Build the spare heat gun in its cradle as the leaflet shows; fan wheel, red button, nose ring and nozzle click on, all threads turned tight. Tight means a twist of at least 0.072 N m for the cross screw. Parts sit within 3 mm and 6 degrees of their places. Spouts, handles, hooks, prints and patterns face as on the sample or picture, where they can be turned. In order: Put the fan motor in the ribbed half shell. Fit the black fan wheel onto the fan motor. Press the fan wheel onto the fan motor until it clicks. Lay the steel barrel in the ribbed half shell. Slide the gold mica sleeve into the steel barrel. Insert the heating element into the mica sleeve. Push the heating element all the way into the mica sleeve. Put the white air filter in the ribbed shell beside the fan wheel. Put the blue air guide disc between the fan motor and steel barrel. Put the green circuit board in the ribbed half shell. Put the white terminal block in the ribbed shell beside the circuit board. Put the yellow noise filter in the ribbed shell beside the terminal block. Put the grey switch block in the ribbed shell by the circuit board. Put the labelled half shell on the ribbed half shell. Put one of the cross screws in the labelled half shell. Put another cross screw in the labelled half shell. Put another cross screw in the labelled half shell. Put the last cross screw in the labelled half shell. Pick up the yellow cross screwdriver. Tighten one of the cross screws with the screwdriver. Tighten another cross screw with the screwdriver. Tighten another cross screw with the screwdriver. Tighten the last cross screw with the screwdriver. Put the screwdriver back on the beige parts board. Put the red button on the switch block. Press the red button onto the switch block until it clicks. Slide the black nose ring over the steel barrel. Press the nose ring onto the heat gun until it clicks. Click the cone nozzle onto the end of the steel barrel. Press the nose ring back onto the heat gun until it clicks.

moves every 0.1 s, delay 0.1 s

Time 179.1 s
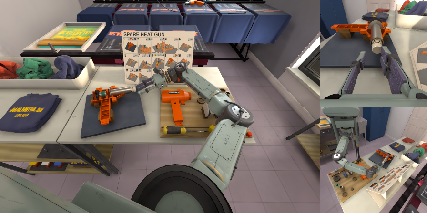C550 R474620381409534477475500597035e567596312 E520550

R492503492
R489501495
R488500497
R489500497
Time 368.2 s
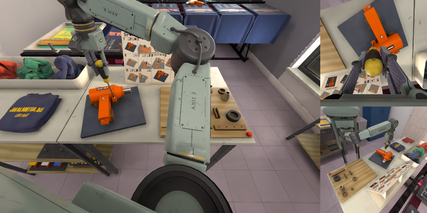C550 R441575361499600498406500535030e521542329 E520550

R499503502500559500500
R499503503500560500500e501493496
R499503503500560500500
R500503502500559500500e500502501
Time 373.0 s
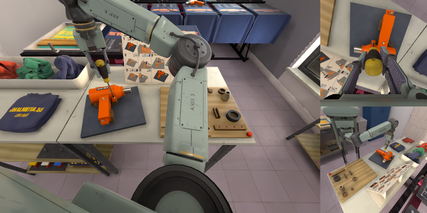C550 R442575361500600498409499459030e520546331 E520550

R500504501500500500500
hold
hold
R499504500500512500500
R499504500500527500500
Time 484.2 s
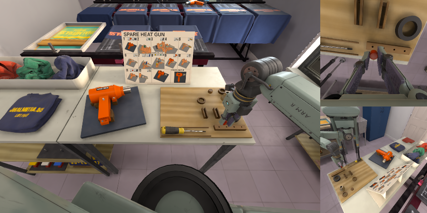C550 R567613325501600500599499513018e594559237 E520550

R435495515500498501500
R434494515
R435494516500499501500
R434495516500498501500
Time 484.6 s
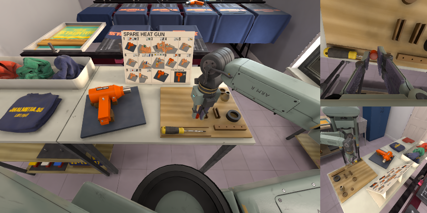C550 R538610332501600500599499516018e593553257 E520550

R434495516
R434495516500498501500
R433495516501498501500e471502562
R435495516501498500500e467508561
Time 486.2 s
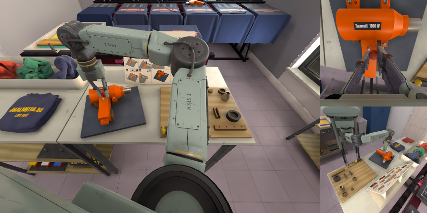C550 R433602356501600500597499525018e520548331 E520550

R494499502
hold
hold
hold
hold
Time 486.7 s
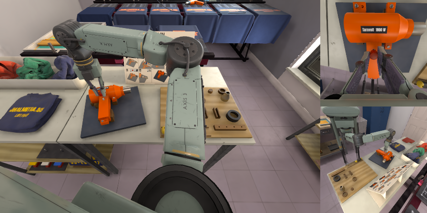C550 R430601357500600500597500526018e517548332 E520550

R501503500
R501506499
R501508498501501500500
R501509498
R500509498
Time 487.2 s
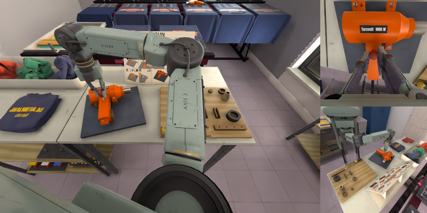C550 R431603357500600500597500525018e518549332 E520550

R500507499
R500504500
R500502500
R500501500
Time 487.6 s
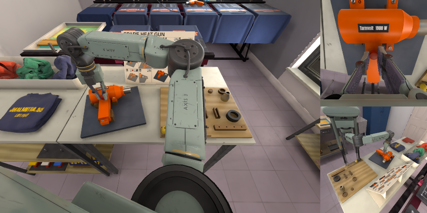C550 R431606356500600500597500525018e518550332 E520550

hold
hold
R500502500
R500504500
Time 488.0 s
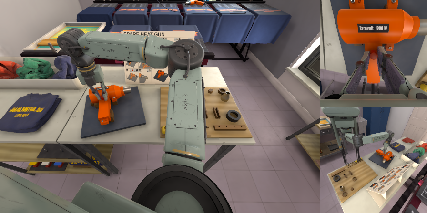C550 R431607356500600501597500525018e518550333 E520550

hold
R500500500500500500510
R500500500500500500509
hold
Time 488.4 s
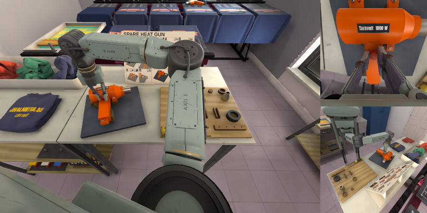C550 R431608356500600500597500525019e518550333 E520550

hold
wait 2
R500496501
R500492501
R500491500
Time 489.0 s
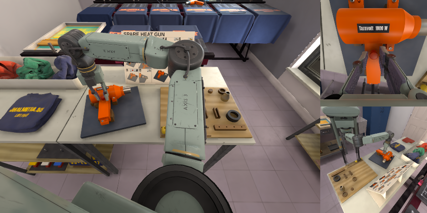C550 R431608356500600500597500525027e518550333 E520550

R500492500
R500495500
hold
hold
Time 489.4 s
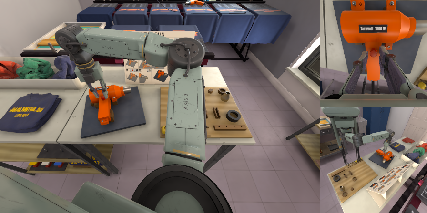C550 R431604357500600500597500525027e518549332 E520550

R500500500500500500480
hold
hold
hold
hold
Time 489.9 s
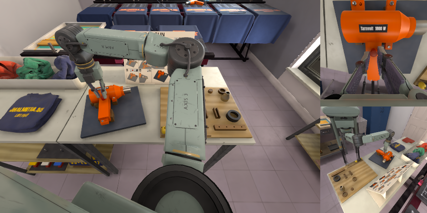C550 R431604357500600500597500525014e518549332 E520550

hold
hold
R500502500
R500504500
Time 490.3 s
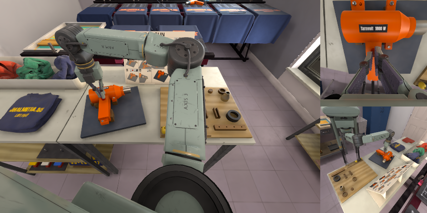C550 R431604357500600500597500525005e518549332 E520550

R500506500
R500507500
R500509500
R500513500500500500497
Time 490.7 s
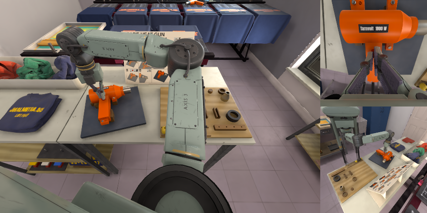C550 R431606357500600501597500525001e518549333 E520550

R500517500
R501519501
R501520501
hold
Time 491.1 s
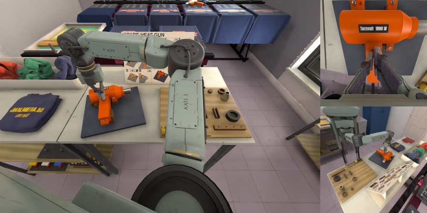C550 R430606357499600502597500525001e518550333 E520550

R500521500
hold
hold
hold
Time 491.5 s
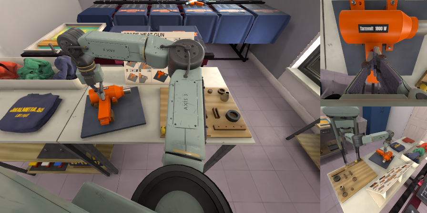C550 R430606357499600502597500525000e518550333 E520550

hold
R500518500
R500514500
R500507500
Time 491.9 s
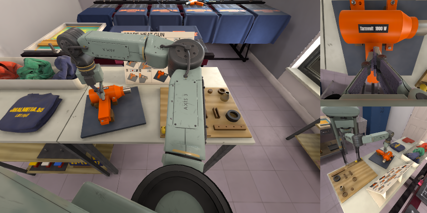C550 R430606357500600502597500525000e518550333 E520550

R501498500
R504490500499498500500
R511482499500496500507
R524485497500491499500
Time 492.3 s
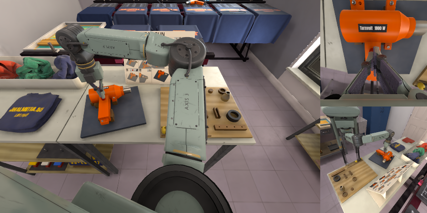C550 R432603356500600500596500527000e519549332 E520550

R537493496501486498540
R550501496501481498540
R560505495501477497540e553509486
R566508493500476497540
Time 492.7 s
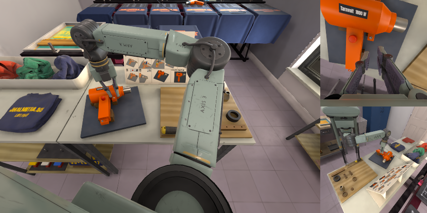C550 R447600355502600502589498545019e532547328 E520550

R565509493500476497540
R565509494500475497540
R566509493500475496537
R565509493500475496500
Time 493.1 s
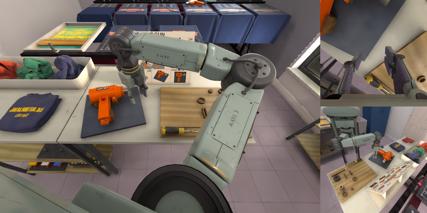C550 R479604352504600505563493577059e557553318 E520550

R566509493500475496500
R566508494500475496500e541502452
R567509494499475495500e537500449
R566508493499475495500
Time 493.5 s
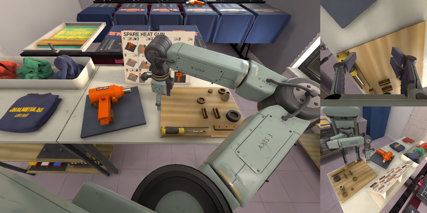C550 R507608349507599508530490595082e578557299 E520550

R565509493499475495500
R565509494499476495500
R566509494499475495500
R566508493499475495500
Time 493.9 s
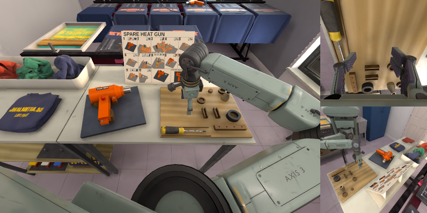C550 R532611346510599510498490599082e590562277 E520550

R566508493499475494500
R563508494499476494500
R563508494498476495500
R559508494498478495500
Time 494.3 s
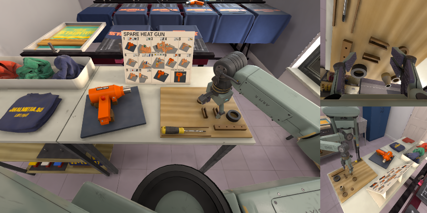C550 R565615343513598514456493590082e596568256 E520550

R553507495499480495500
R543505497500483496500e500508482
R535504497500487496500e500507486
R522503498500492497500e500504491
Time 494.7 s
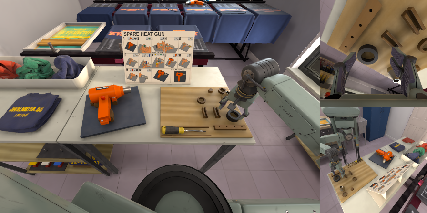C550 R587617341514598516433498574082e597572244 E520550

R513502499500495498500
R506501499
hold
hold
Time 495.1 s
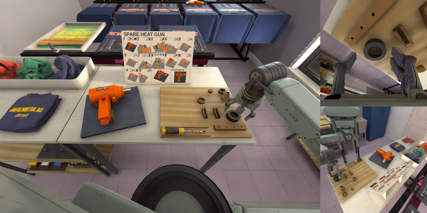C550 R592619340515597517428499570082e597573241 E520550

hold
R499506503499499500500
R499512505
R499516504
R500515501
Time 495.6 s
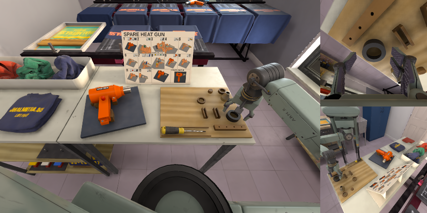C550 R592621341515598516428500569082e597574243 E520550

R500511500
R500506500
hold
R500501500
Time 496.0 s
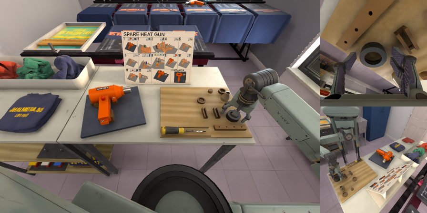C550 R592626341515597516428500569082e597576243 E520550

hold
R500500500500499500472
hold
hold
hold
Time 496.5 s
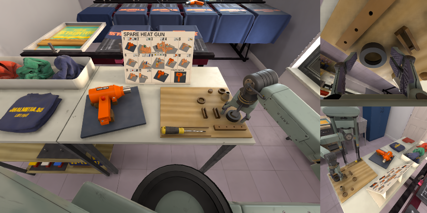C550 R592626342515597516427500569077e597577243 E520550

hold
hold
hold
R500500500500500500492
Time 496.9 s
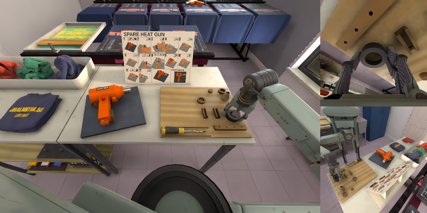C550 R592626341515597516427500569061e597577243 E520550

hold
hold
hold
hold
R500497500
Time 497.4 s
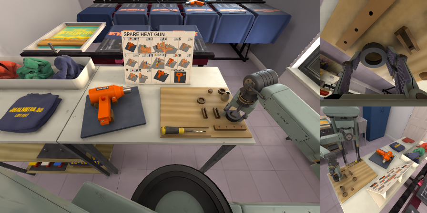C550 R592626341515597516427500569060e597577243 E520550

R500494500
R500488500
R500482500
R500477500
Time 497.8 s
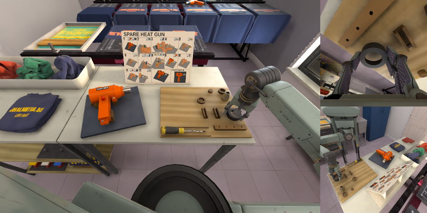C550 R591624341515597516427500569060e597575243 E520550

R497475501499500501500
R480481507493497510500
R460488513487494520500
R446492517483493526500e495489553
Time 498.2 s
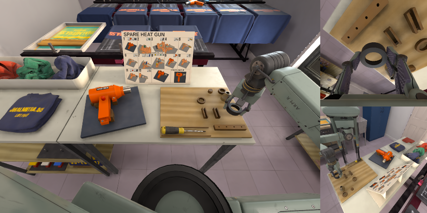C550 R586613344505599510425497567060e597570247 E520550

R437492519480493529500e490482557
R435492520479494529500e485482559
R435493521480496527500e482496559
R436494520480498524500e480512556
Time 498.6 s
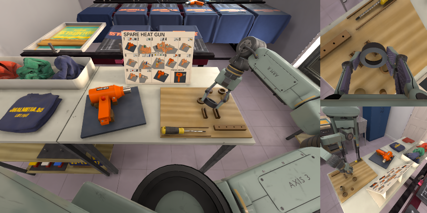C550 R562610351468593483423485562060e593564272 E520550

R435495520480500522500e477520555
R436497521481502518500e475523549
R436499521481505515500e474523543
R437501520483507513500e475520536
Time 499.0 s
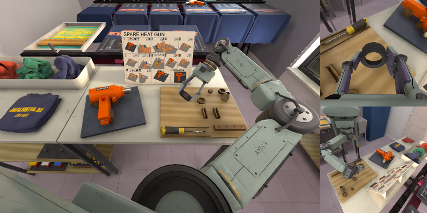C550 R530608361439566456430480568060e582571296 E520550

R437501521484509511500
R436503522486512509500
R435504523488515507500
R436506523489517506500
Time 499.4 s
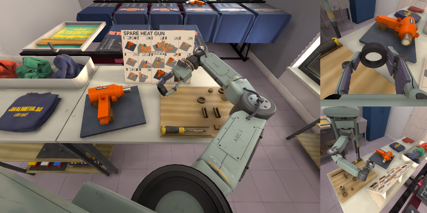C550 R502608370424545453443488581060e572579310 E520550

R438507522490518505500
R441509521492519503500
R446512520494518502500
R466515513497513501500
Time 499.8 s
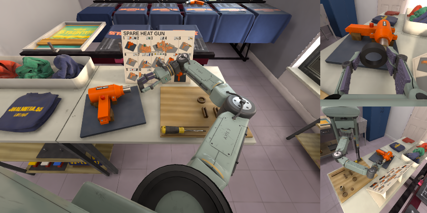C550 R475611380411534468466499594060e565587316 E520550

R485517506499507501500
R498511502
hold
hold
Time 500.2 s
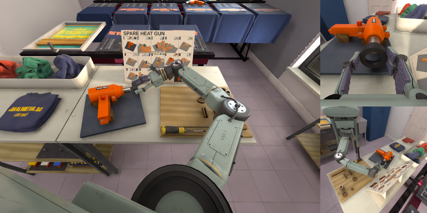C550 R469616382408532475474501597060e564592316 E520550

hold
hold
R499500500
R496500500500500499500
R493499499
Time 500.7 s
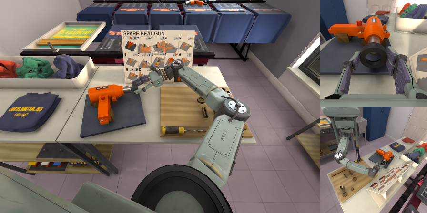C550 R468616382409532475474501597060e564592316 E520550

R491499498501500498500
R490499498
R490499497501500498500
R492500498
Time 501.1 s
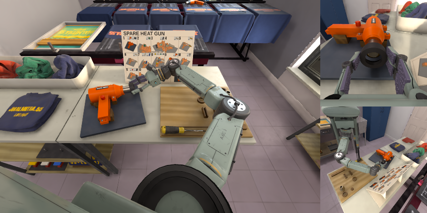C550 R465616382409534476474500597060e563591317 E520550

R494500499
R496501499
R498502499
R500503500499500502500
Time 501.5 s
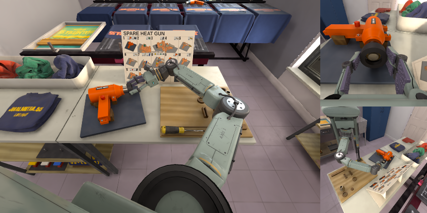C550 R462616381410536476474500597060e562590317 E520550

R500503500499500504500
R500501500499500506500
R500501500498500507500
R499501500498500506500
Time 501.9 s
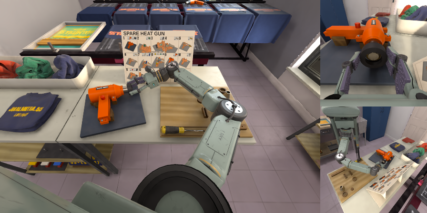C550 R462617381408529475474500597060e562594317 E520550

R498500500499500505500
R498500500499500503500
R498500499
hold
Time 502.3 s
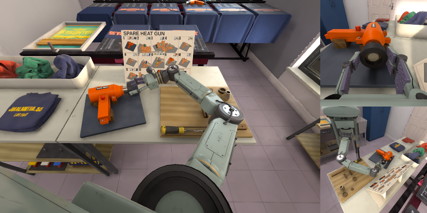C550 R461617381406522475474501597060e561598316 E520550

R499500500
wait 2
R496499499
R492499498
R489500496
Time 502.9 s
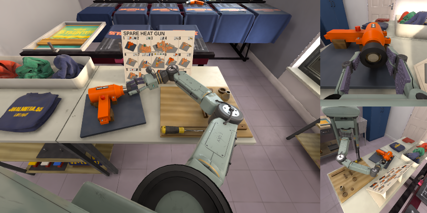C550 R461617381406522475474501597060e561599316 E520550

R488500496
R489500497
R491500498
R493500498
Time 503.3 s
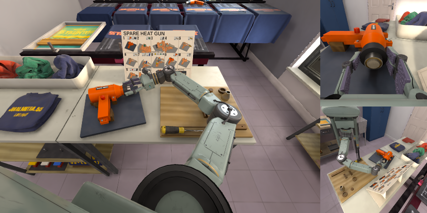C550 R456617379406522475474501597060e560599317 E520550

R492500498
R493500498
hold
hold
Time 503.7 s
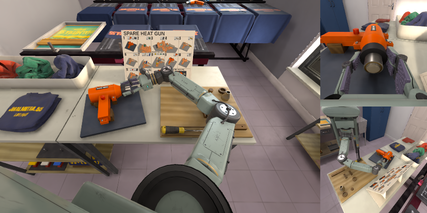C550 R453617379406522474474501597060e559599318 E520550

hold
hold
R501500500
R501500500
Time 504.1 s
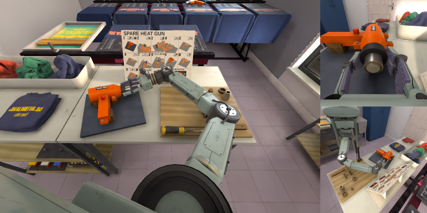C550 R453617379406522475474501597060e559599317 E520550

hold
hold
R500500500500500500510
R500500500500500500507
hold
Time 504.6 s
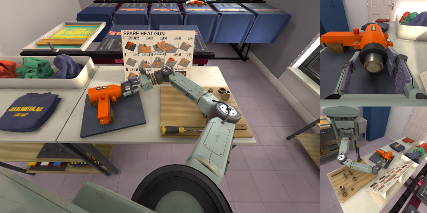C550 R454617379406522475474501597063e559599317 E520550

hold
hold
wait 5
R506500501
R513501503
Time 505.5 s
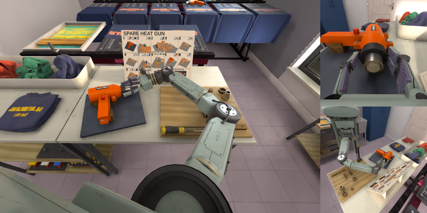C550 R454617378406522475474501597067e559599317 E520550

R517504505500502502500e507502494
R517507504500503503500
R514507503500503503500
R509506502500503503500
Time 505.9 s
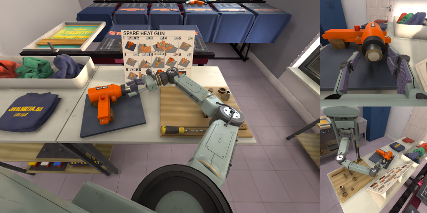C550 R461619380405520478477500597067e562600315 E520550

R504503501
hold
hold
R500500500500500500479
hold
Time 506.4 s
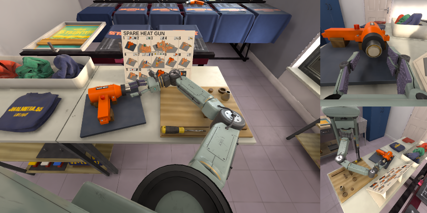C550 R463620381404518480479499598067e563603313 E520550

hold
hold
hold
hold
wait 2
